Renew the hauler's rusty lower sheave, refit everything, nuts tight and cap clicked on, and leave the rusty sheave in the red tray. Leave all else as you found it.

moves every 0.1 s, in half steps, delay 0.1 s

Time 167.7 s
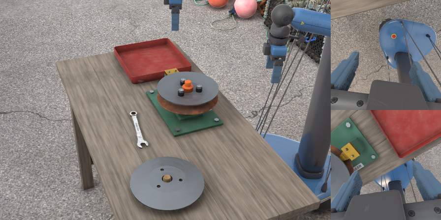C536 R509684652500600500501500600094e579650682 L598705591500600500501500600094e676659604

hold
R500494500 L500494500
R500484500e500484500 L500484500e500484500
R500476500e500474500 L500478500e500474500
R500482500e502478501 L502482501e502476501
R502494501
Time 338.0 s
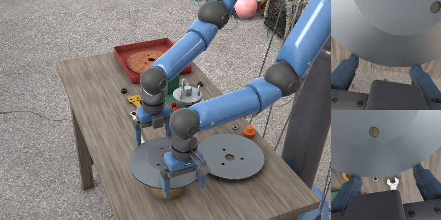C536 R491723516500600503407501463094e538640574 L513722461502600498593499538094e581655503

R508482484 L494490524
R513476500 L499486542
R519472521 L501480564
R522468545 L505472586
R524462562 L509468604
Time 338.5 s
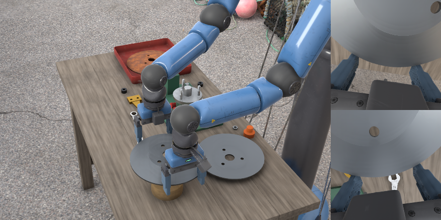C536 R492721522499600503407501463094e544649584 L514720467502600498593499538094e585658508

R528462573 L513466615
R529462575 L512466616
R529464575 L512468616
R528466573 L510470616
R528468573 L510472616
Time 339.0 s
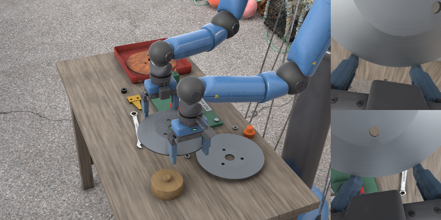C536 R497714548499600502407500463094e556661604 L519713493502600497592499538094e595664519

R529470575 L512472616
R529474578 L513474619
R529478578 L511478618
R528482577 L511480618
R528484577 L510482620
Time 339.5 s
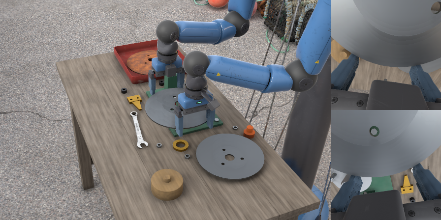C536 R502709574499600502407500463094e568666619 L524709520502600497592499538094e602665525

R529488578 L510486620
R529490578 L510488620
R529494578 L510492620
R529500575 L509496617
R526506567 L508502607
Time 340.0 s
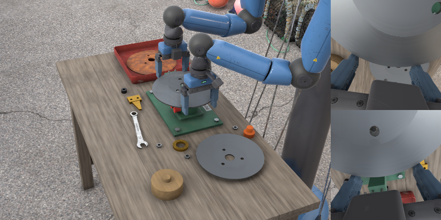C536 R507709601498600502407499462094e583667627 L530709546503600497592499539094e604666530

R523512552 L504506592
R519516528 L498510569
R514516507 L494508546
L491498531
R508498484
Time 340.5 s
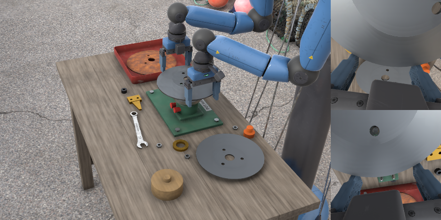C536 R510713614498600502408499462094e588666628 L532714560503600497592498539094e604666532

R509494482
hold
R511498483 L490490524
R511512483 L488500523
R509522482 L488510523
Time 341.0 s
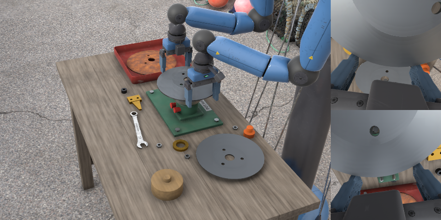C536 R510715614498600503408499462094e589666628 L532716560503600497592498539094e605666532

R509524482 L488514523
R509520482 L488510523
R509508482 L488500523
hold
hold
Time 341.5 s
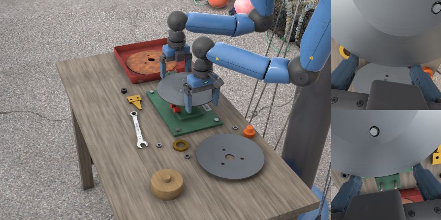C536 R510721615498600503408500462094e589666628 L532721560503600497592498539094e605666532

R509506482 L489498521
R509520482 L489512521
R509526482 L489520521
R509526482 L486520522
R509522482 L486518522
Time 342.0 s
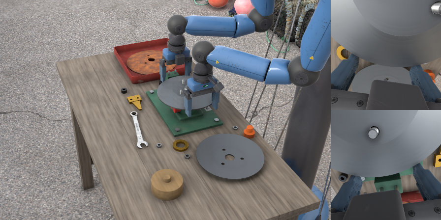C536 R510726615498600503408500462094e589666628 L533727560503600497592498539094e605666532

R508518484 L489514521
R507508490 L490502515
R505502498 L495500506
R500500504 L498500499
R497500510 L501498494
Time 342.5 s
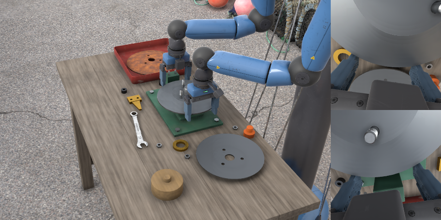C536 R510730615499600501407499462094e589666627 L532730560501600499592499538094e606666531

R497498510 L502498492
hold
R502498501
hold
hold
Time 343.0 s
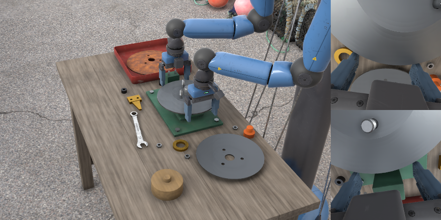C536 R509730616500600500407500462094e588666627 L532730559500600500593500538094e607666531

hold
hold
L501500498
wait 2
L500498500
hold
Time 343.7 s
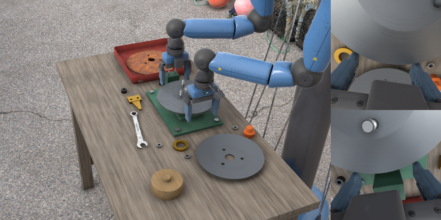C536 R509730616500600500407500462094e588666627 L532730559500600500593500538094e607666530

R500488500 L500488500
R500468500 L500472500
R497452496500500500472 L499462497
R495446493 L498462495
R483450485 L496474482500500500472
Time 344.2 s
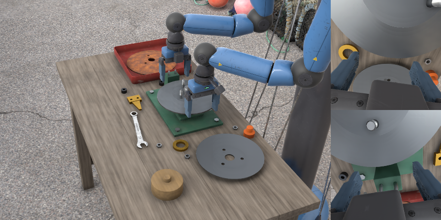C536 R509721615500600500407500462094e588667627 L532723558500600500593500538094e607666530

R471462474 L488490462
R458476458 L479504440
R443486444 L473512421
R433496434 L470516410
R428504427 L469518407
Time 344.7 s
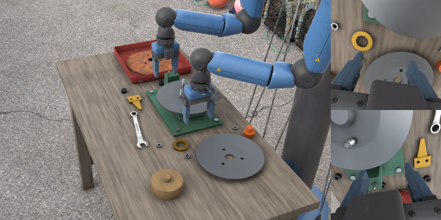C536 R496715603500600500407500463066e572667624 L527724541500600501593499538066e605666528

R427512424 L470518406
R428516427 L472520407
R432520431 L472520411
R441528440 L472518416
R454540454 L476516429
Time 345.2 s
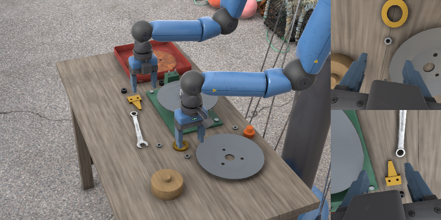C536 R477720583501600500407501462066e551662614 L519729516500600501593499538066e598664524

R466556469 L484512449
R480560483 L491504470
R493550492 L498500490
R501532498
R500514500
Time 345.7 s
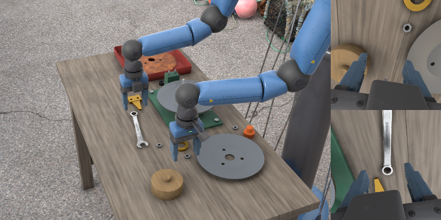C536 R472734578500600500407500462066e543659610 L516731508500600500593500538066e595664521

L500500500500502500500
L500500500
hold
B499498500
B497490500
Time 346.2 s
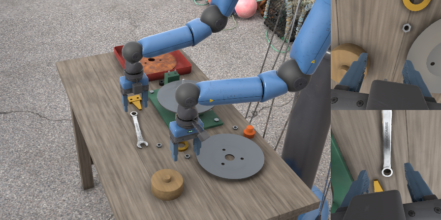C536 R472734578500600500407500462066e543658610 L516731508500600501593500537066e595664522

B494478501
B491467501
R499500511 B488461501
B487458501
B488459501
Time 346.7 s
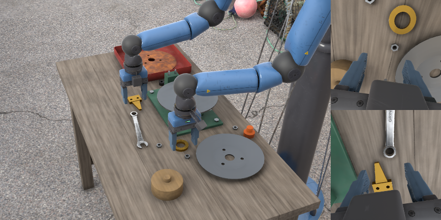C536 R470734596500600500407500462066e541659628 L515731527500600500593500537066e593664540

B490464501
B492473501
B495483501
B498493500
hold
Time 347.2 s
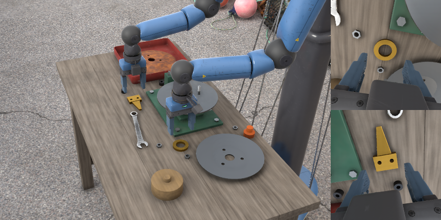C536 R469734610500600499408500462066e540659642 L513731541500600500593500537066e592664554

hold
hold
hold
hold
R501516503 L500518504 B500500500
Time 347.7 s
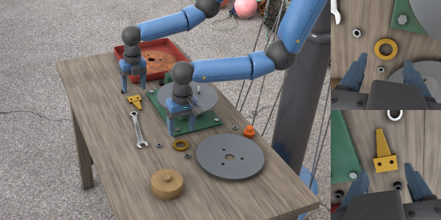C536 R469734609500600500408500462066e540659642 L514731540500600500593500537066e592664553

R501532503 L501538503
R500544500 L501556498
R501550498500502500500 L499564497
R500544500 L500554500
R499532502 L499536502
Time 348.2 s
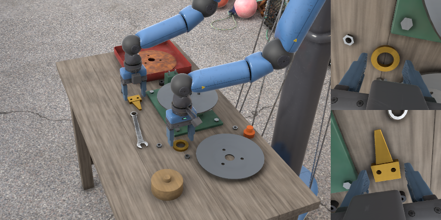C536 R469746609500600500407500463066e536656640 L514745540501600501593499537066e588663553

R502516501 L501518503
hold
hold
R500498500500500500460 L501498498500500500460
R500500500500500500460 L500500500500500500460
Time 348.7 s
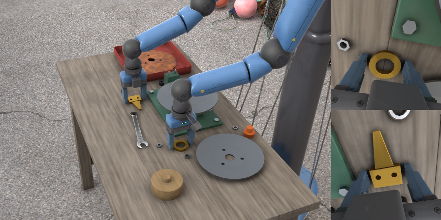C536 R469748609500600500407500463066e535656640 L514748540500600500593499537066e588662553

R500500500500500500460 L500500500500500500460
hold
hold
R500498500500500500460 L500498500500500500460
R500498500500500500490 L500498500500500500490
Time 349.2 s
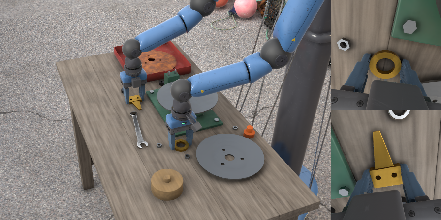C536 R469748609500600500407500463052e535656640 L514748540500600500593499537055e588662553

R500498500500500500490 L500498500500500500490
R500498500500500500490 L500500500500500500490
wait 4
R502478501 L502476501
R507456504 L501448503
R525434508 L501426512
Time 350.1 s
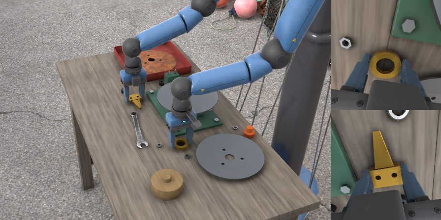C536 R469745609500600500407500463052e536657640 L514744540500600500593499537055e588663553

R543418513 L505412521
R554412517 L509412534
R560414520 L509420548
R564422520 L510432564
R568432521 L510438577
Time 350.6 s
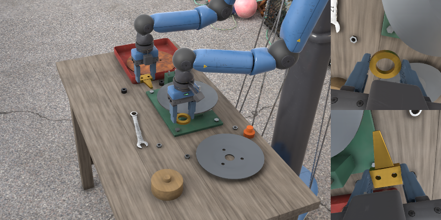C536 R484721614500600500407499463052e556665649 L515720551500600500593500537055e595664556

R573450524 L512444590
R578470524 L516452596
R578488524 L518460600
R571504523 L517470599
R548516516 L513488588
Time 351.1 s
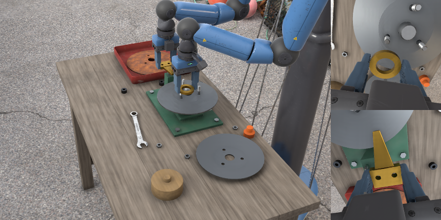C536 R504714621500600500407500463052e574667657 L519708577500600500593500538055e596665562

R521522507 L509506570
R506516501 L505522543
L502528519
L501520507
hold
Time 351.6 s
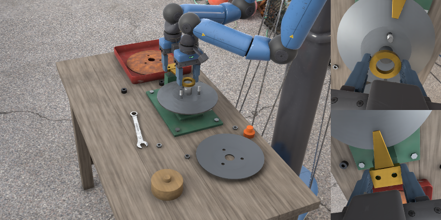C536 R507717622500600500407500463052e577667659 L520712588501600500593499537055e596665564

hold
hold
hold
hold
hold
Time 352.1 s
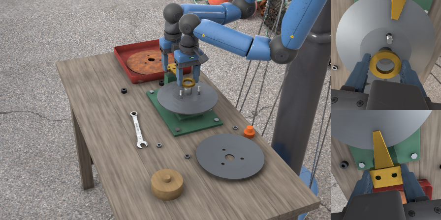C536 R507717622500600500407500463052e577667659 L521712588500600501593499537055e596665564

hold
hold
R502500501
L502500501
R501502498 L502504501
R501506498 L503508499
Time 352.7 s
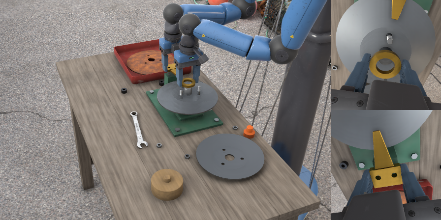C536 R507718622500600500407500463052e577667659 L521713588500600500593499537055e596665564

R500508500 L501508498
R502508501 L500508500
R502508501 L502508501
R500508500 L502508501
R500508500 L500508500
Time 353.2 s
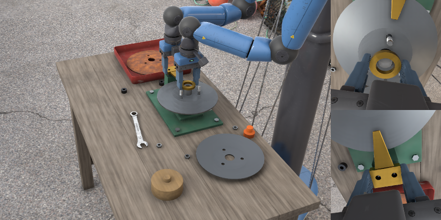C536 R507721622500600500407500463052e578667659 L521716588500600501593499537055e597665564

R500508500 L500508500
R502508501 L500508500
R500508500 L500510500
R501504498 L500510500
R501500498 L502508501
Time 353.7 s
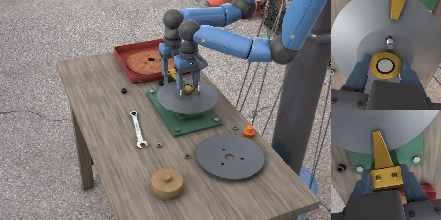C536 R507723622500600500407500463052e578667659 L521719588500600501593499537055e597665564

L503508499
L501508498
L500508500
L500508500
L500508500
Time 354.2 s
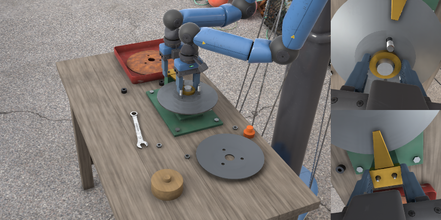C536 R507723622500600500407500463052e578667659 L521721588500600501593499537055e597665564

L500510500
R500500500500500500514 L500508500500500500511
hold
hold
hold
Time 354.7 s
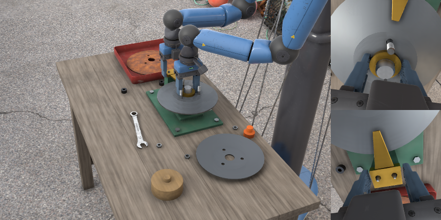C536 R507723622500600500407500463066e578667659 L521723588500600500593499537066e597665564

hold
R502500501
hold
hold
hold
L500478500
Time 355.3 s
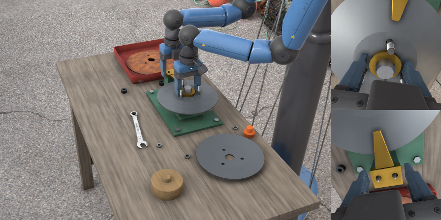C536 R507724622500600500407500463066e578667659 L521723588500600500593499537066e597665564

R500496500 L500458500
R500478500 L501450498
R501460498500500500528 L505452496500500500528
R505458489 L511468479
R513464475 L522486457
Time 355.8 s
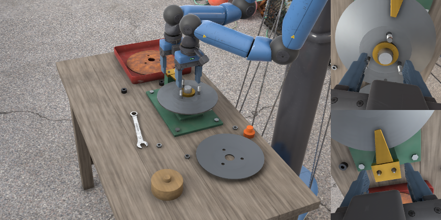C536 R508717621500600500407500463066e577667659 L522712586500600501593500538066e598665563

R526472450 L533498432
R538478425 L542506414
R546486411 L546512407
R549492406 L547514405
R550494402 L545516404
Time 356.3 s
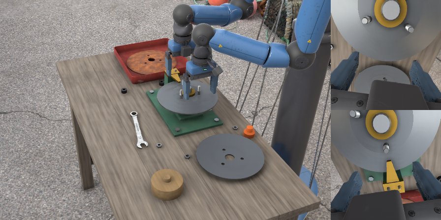C536 R518711601500600500407500463094e574667657 L533713563500600501593499537094e612667558

R550496402 L544516406
R549500401 L546516407
R549504401 L545516404
R550506402 L545516404
R549510404 L545514404
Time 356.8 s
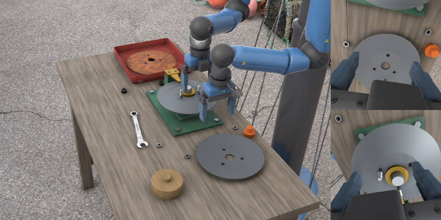C536 R532712574500600500407500463094e568666644 L546718537500600501593499537094e622667560

R545518408 L545514404
R540526417 L545516404
R532532433 L545516404
R525538452 L545516404
R516540470 L543514407
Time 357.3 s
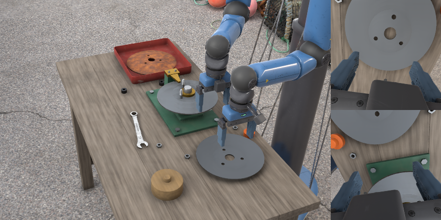C536 R543720554500600500407500463094e566662630 L559722511500600501593499537094e620667561

R508536484 L540512413
R503522495 L531510431
L519506454
L509504478
L504500493
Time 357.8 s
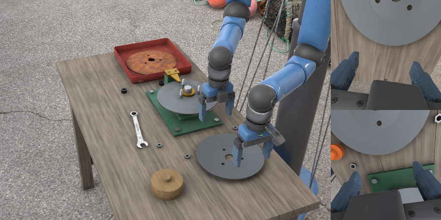C536 R544725552500600500407500463094e566662629 L567725495500600501593499537094e616667558

hold
R500500500
R500502500 L500502500
R500516500 L497518501
R502534501 L497534501
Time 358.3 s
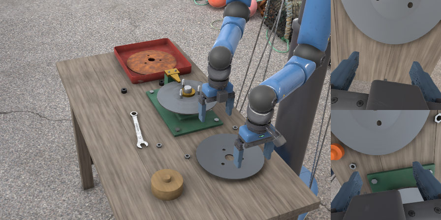C536 R544726552500600500407500463094e566662629 L567726495501600501593499537094e616667558

R502552501 L497552501
R501564503 L499564502500502500500
R499564502 L500566500
R500558500 L500558500
R500544500 L500542500
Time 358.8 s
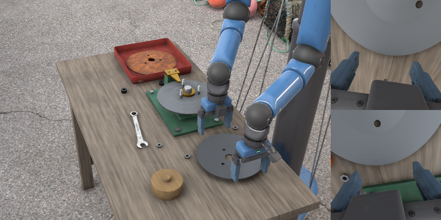C536 R544742552500600500407500463094e565661626 L566742495501600501593499537094e615667556

R501530498 L499530502
R504514493 L498516508
R507504486 L494504515
R506498483 L494498517
R507498481 L493498519
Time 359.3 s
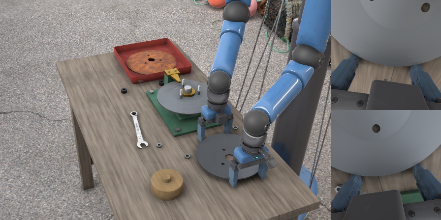C536 R544747551500600501407500463094e565659622 L566747496501600499593499536094e615667556

R508498480 L493498521
hold
hold
R508480480 L495486522
R508460480 L495466522
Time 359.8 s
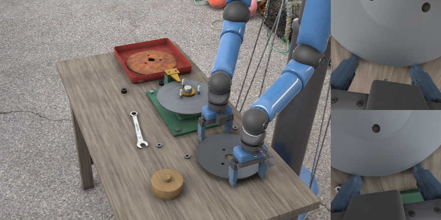C536 R545747552500600503407501464094e565659622 L566746497502600498593499536094e615667557

R504432479 L492440520
R501414485 L490424528
R497404496 L486416540
R492402507 L481414551
R485406517 L473416561
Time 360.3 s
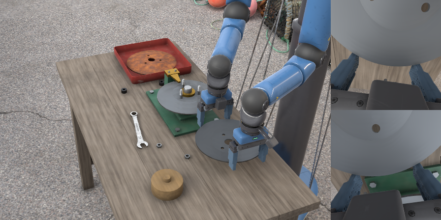C536 R542728556499600503407501464094e566662630 L564726501502600498593499536094e618667560

R480410526 L467422568
R476422533 L463432576
R475434539 L463442580
R473444544 L460454587
R470454550 L457462593
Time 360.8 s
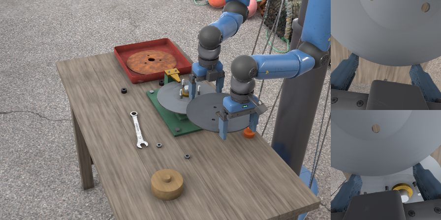C536 R535712569499600503407501463094e567665639 L556711515502600497593499536094e620667561

R466462557 L451470599
R464470560 L450478602
R463478564 L448484606
R462484566 L447488608
R462490566 L445492607
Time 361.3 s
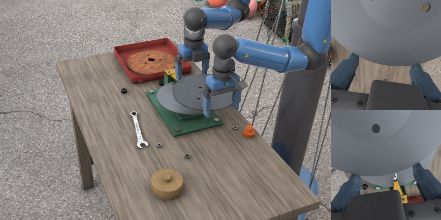C536 R521707594499600503407501463094e571667653 L543706539503600497593498537094e617667558

R463494564 L446496605
R465498559 L450500598508500506500
R471502548 L454502589
R481506528 L465506568
R494508508 L475508548
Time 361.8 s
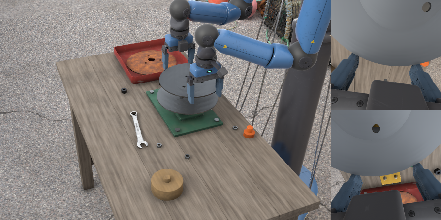C536 R511709613499600503407500462094e575667657 L533709558503600497593498537094e609667558

R502502492 L485502533
hold
R507492481
hold
hold
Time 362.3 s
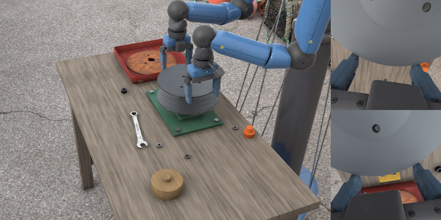C536 R510711615499600503407500462094e575667658 L532711560503600497593498537094e609667558

R506498480 L489496521
R506504480 L487502520
R508506480 L490504520
R508506480 L490502520
L490498520
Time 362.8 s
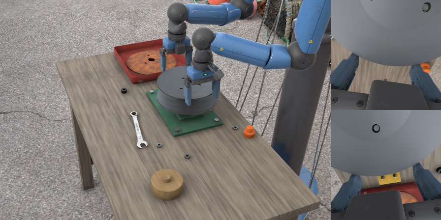C536 R510714615499600503407500463094e576667658 L532714560503600497593498537094e609667558

hold
hold
R506504480 L490502520
R507518479 L490516520
R508522480 L490522520
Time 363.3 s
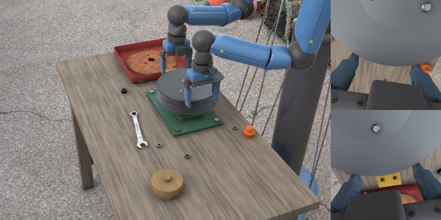C536 R510717615499600503407500463094e576667658 L532717560503600497593498537094e610667558

R507516481 L490518520
R505506487 L494506512
R503500495 L496500507
R499500502 L498500499
R497500510 L502500492
